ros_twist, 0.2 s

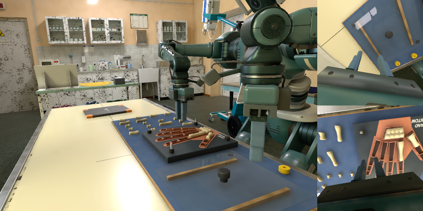R 407 -71 811, 1 0 -100, -13 99 0, 24. L 488 384 869, 0 0 -100, -72 -69 0, 46. Base. Camera 783 657 1034, -35 -91 -21, -93 37 -4

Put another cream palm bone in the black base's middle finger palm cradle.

right_twist: {linear: {x: 0.015, y: -0.256, z: -0.005}, angular: {x: 0.02, y: -0.01, z: -0.11}}
right_gripper: {position: 0.024}
left_twist: {linear: {x: 0.000, y: 0.000, z: 0.000}, angular: {x: 0.00, y: 0.00, z: 0.00}}
left_gripper: {position: 0.046}
cmd_vel: {linear: {x: 0.000, y: 0.000}, angular: {z: 0.00}}
